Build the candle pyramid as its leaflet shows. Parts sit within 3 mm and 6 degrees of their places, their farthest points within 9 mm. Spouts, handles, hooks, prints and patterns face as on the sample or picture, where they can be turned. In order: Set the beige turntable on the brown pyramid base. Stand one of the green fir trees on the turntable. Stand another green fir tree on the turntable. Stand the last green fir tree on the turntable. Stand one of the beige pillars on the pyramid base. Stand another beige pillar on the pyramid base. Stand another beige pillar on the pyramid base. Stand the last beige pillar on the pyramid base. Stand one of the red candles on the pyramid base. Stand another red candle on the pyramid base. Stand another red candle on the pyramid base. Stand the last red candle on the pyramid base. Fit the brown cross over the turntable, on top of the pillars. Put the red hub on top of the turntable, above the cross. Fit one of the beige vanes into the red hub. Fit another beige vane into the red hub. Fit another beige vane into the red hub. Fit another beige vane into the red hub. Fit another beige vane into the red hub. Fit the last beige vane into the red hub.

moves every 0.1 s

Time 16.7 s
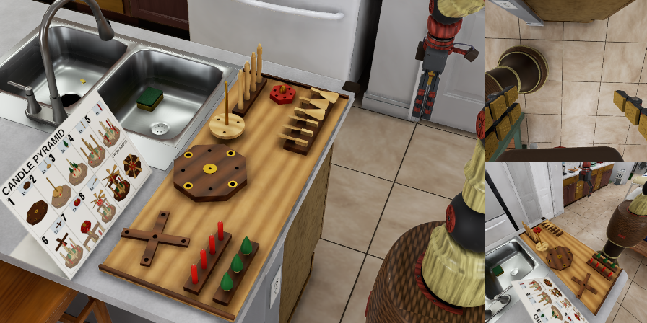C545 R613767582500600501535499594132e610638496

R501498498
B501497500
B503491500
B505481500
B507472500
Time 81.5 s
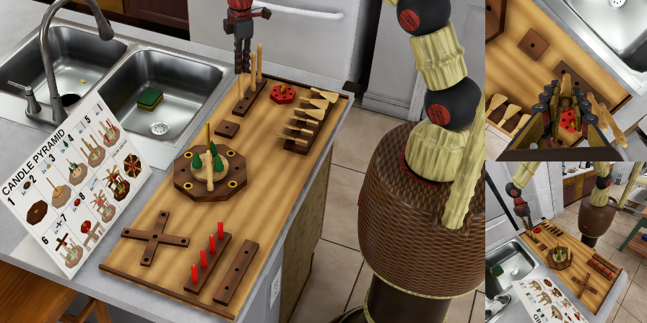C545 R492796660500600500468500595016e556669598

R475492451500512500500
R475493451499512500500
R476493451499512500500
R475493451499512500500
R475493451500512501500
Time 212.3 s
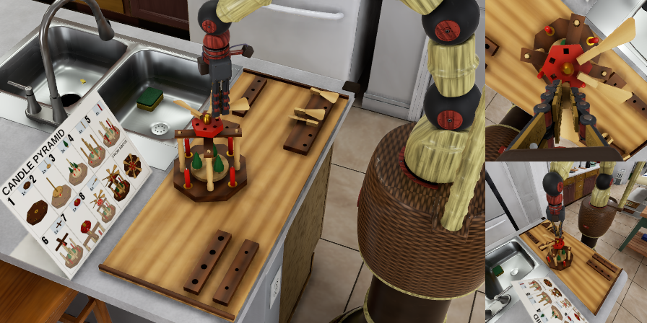C545 R479778590500600501470499595011e561648560

hold
hold
hold
R501499502
hold
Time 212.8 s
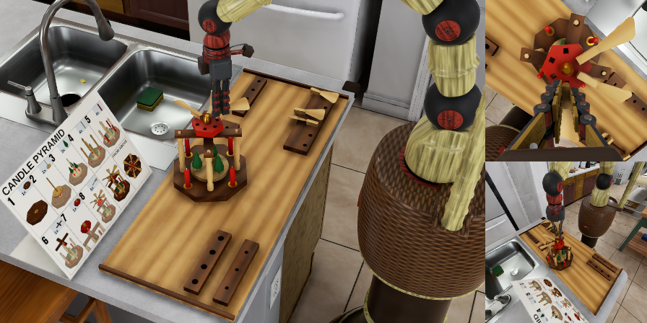C545 R479778590500600501470499595011e561649560

hold
hold
R502502502
R503506503
R502507503499499500500
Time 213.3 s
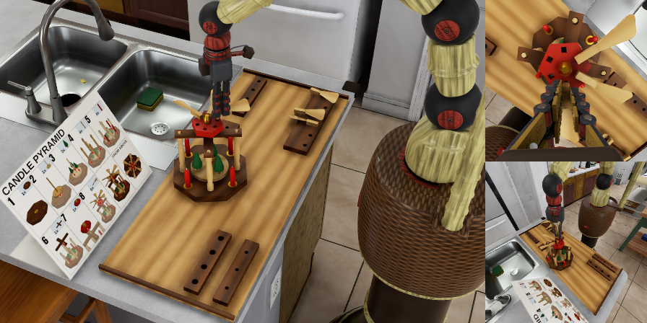C545 R479780591500600501470499595011e560649561

R502505501
R502505500499500503500
R503506500499500506500
R504506501498500506500
R504508501498500505500
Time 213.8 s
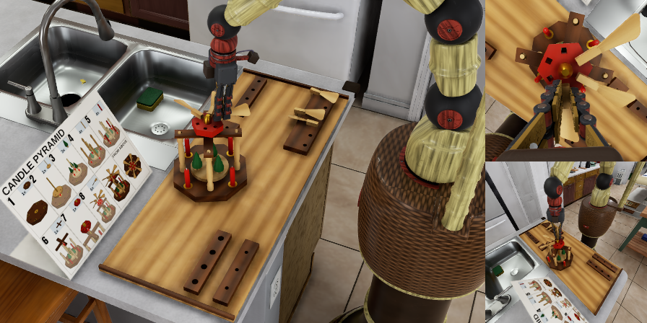C545 R480783591493600499469499595011e562649562

R502509501499500503500
R502510500
R502509500500500500500
R503508499
R503503500500500499500
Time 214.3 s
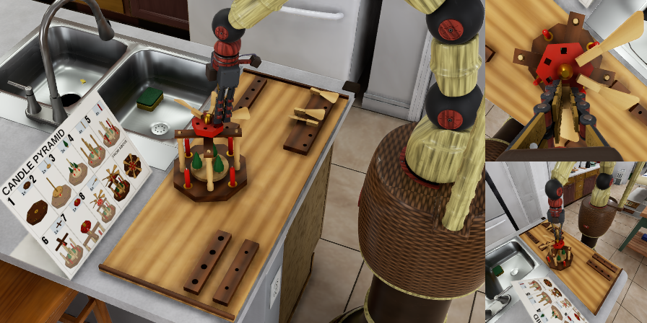C545 R480786591490599498469498595011e562650562

R501500500500500497500
R500498500501500495500
R500496500502501495500
R501496500502501495500
R502496499502501496500
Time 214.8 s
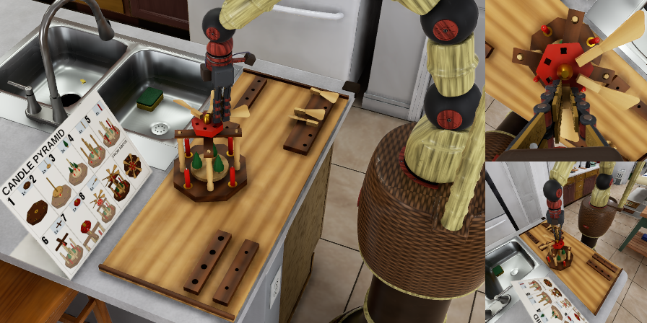C545 R479785591498600500470499595011e559651562

R502497500
hold
R502498501500500500500
hold
hold
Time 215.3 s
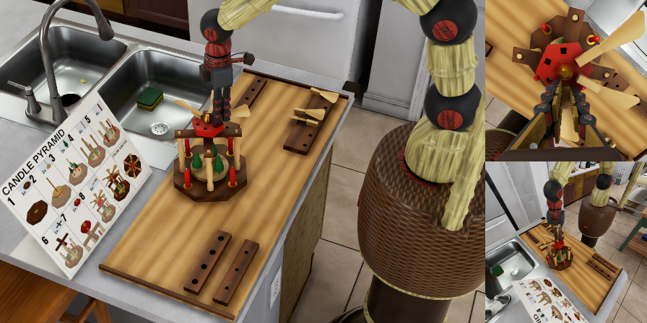C545 R479785591499600501471499596011e558651562

R501498501500500500510
R501498501500500500506
hold
hold
hold
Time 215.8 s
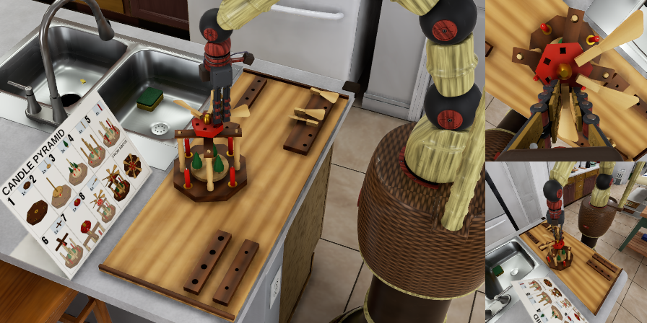C545 R479785591500600501471499596017e558651562

hold
R502497500
R502490500
R502481501500500500509
R504471503499503500500
R508466507499505500500
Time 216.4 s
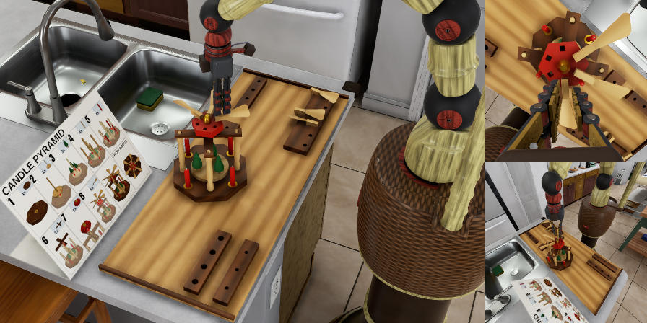C545 R480776592500600501474499596019e562648561

R516472518500507500500
R525485528500508500500
R531502536500509500500
R532513540500510500500
R533520539500510499500
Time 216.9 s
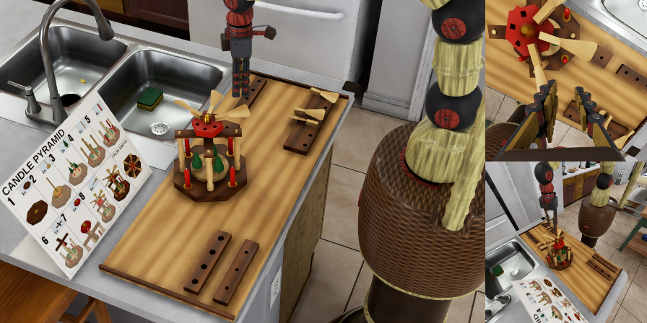C545 R493773606499600501488499599026e570645565

R533520539500510500500
R534520538500510500500
R534520537500510500500
R534520537501510500500
R533521538501511500500
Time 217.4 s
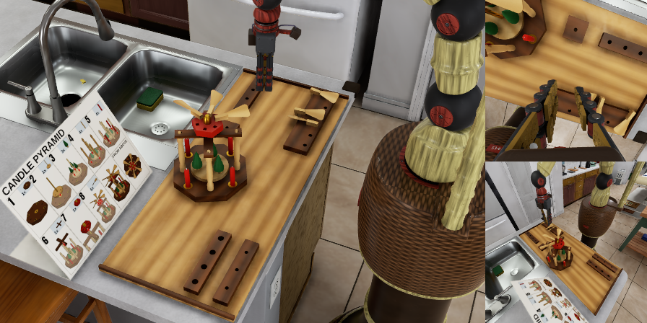C545 R512786629499600500509500600026e573648576

R533521538501511499500
R533521538501510499500
R532520538501510500500
R533520537501510500500
R533520537501510500500
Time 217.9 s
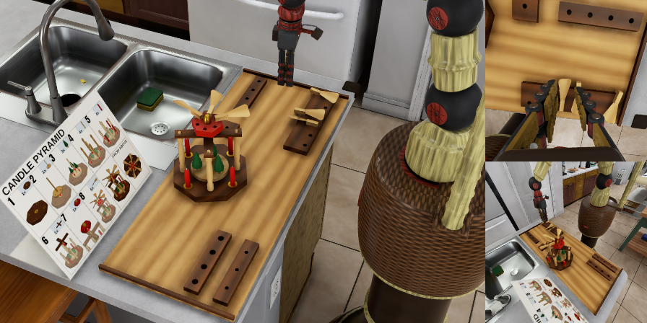C545 R528797648499600499526501597026e576654590

R533521536501510500500
R532521536501510500500
R531521536501510499500
R530521535501510499500
R528523533501509500500
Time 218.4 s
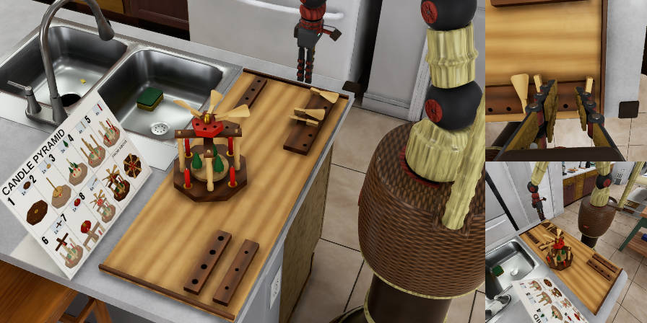C545 R548811670499600499545501589026e581663605

R525526528501509500500
R520527521501508500500
R512523512501506500500
R505517505501504500500
R501508500
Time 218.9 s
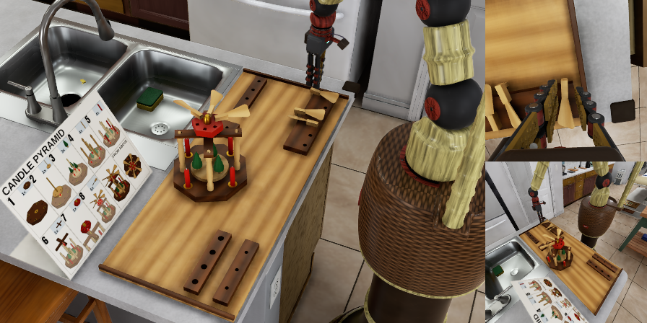C545 R555824678499600499555501583026e583674616

hold
R500498498
hold
hold
hold
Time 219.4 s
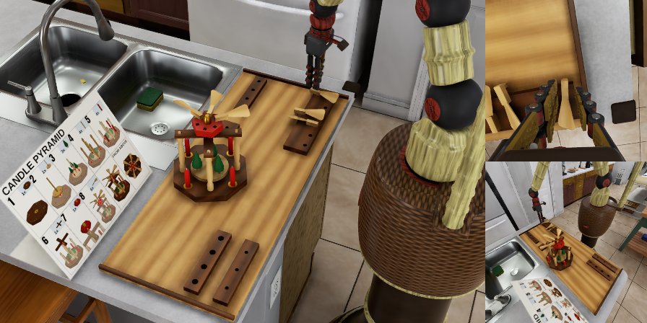C545 R555824678499600500555501583026e583674616

hold
R500497497
hold
hold
hold
hold
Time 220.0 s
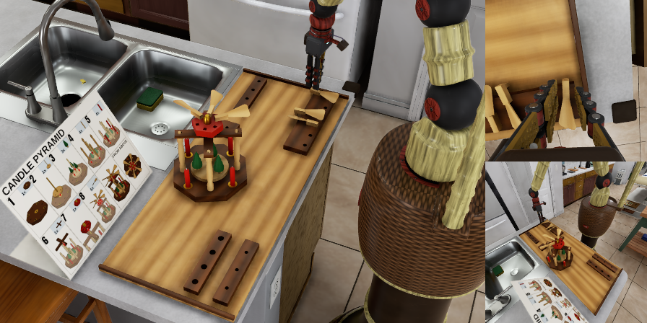C545 R555824678499600500555501583026e583674616

R501507498
R502515498500501500500
R502518497
R501514499
R500507499501500500500
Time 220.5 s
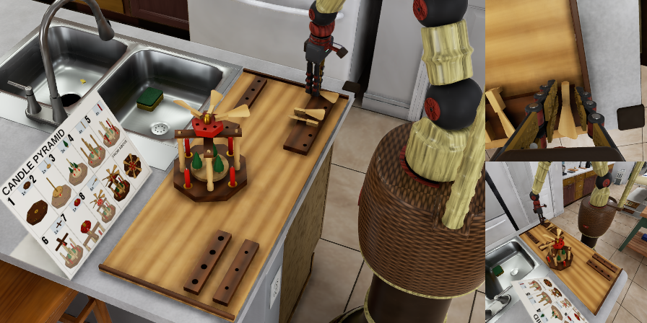C545 R555830678499600499556501583026e582679619

R501501498
hold
R501498498500500500474
hold
hold
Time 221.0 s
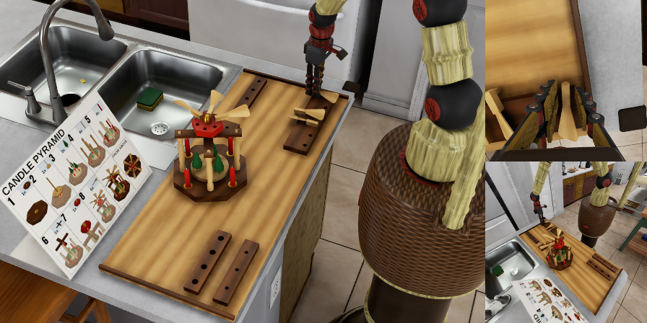C545 R555832677499600500556501583026e582679619

hold
hold
hold
hold
hold
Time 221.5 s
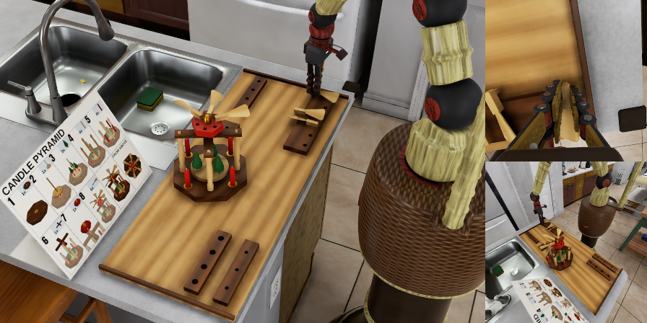C545 R555832677499600500556501583012e582679619

R501496499
R500489499
R500480499
R499470497
R496463493500501500500
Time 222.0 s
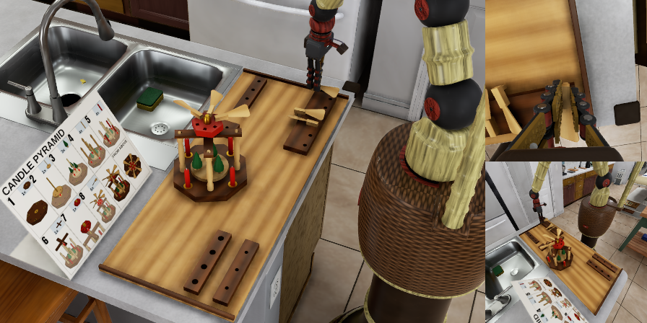C545 R555824677499600500556500583011e583674616

R490459484
R483458475500501499500
R476463468500502499500
R472470463499502500500
R471476461
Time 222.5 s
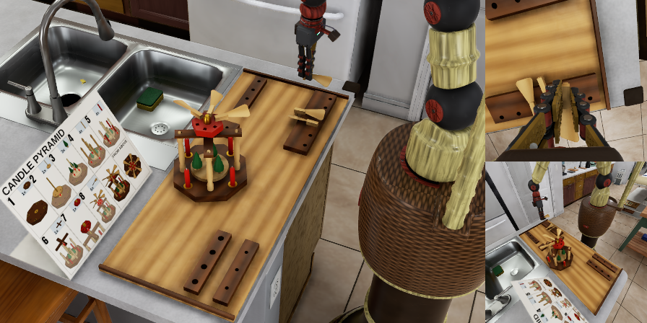C545 R544805664500600501558499581011e581660601

R470478461499501501500
R470479460499502500500
R470479458499502500500
R469479458
R469479459499502501500
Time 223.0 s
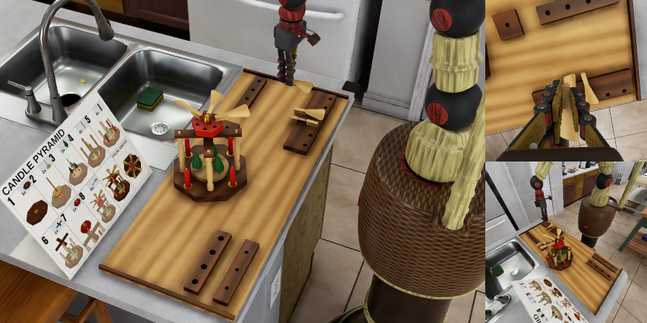C545 R527794643500600501560499580011e577651586

R469479459
R470479459499502500500
R469479460
R469479459499501500500
R469479459499502501500
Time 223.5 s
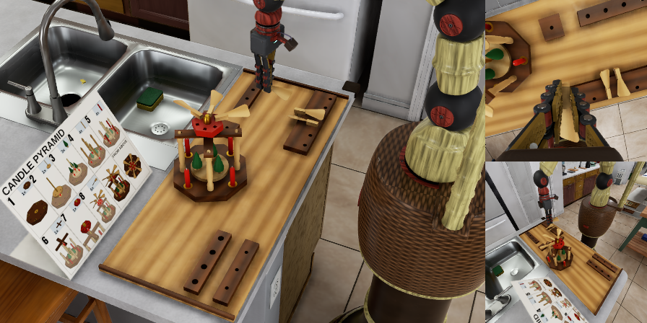C545 R512785624500600501562499578011e574646573

R470479459
R470479460499501500500
R469479460500502500500
R468480460
R469481460499501501500
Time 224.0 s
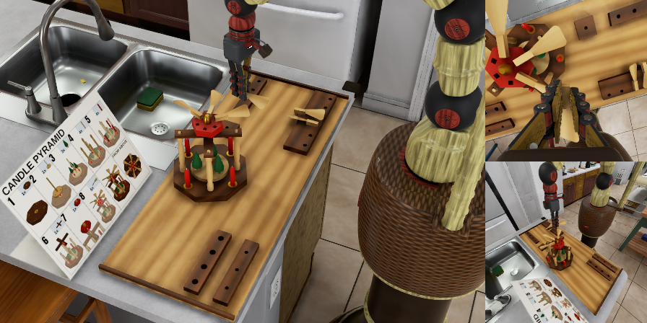C545 R493773600500600502565499576011e571644562

R470485461499501501500
R472492463499502500500
R478507470
R484519479499501501500
R492523489
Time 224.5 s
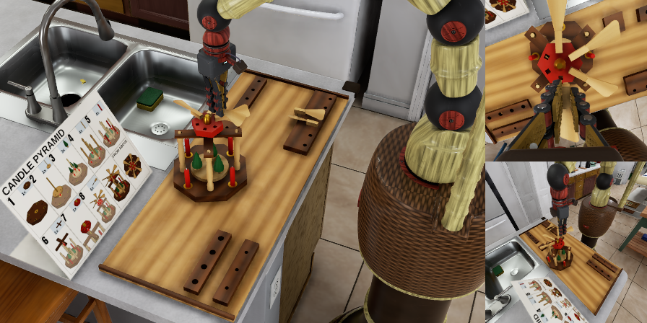C545 R478773583500600501567499574011e563646557

R498518496
R502509500
hold
hold
hold
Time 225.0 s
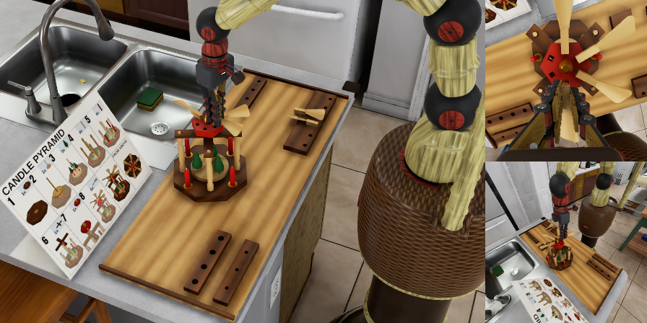C545 R477778582499600500567500574011e561648557

hold
hold
R502499502
hold
R502498502
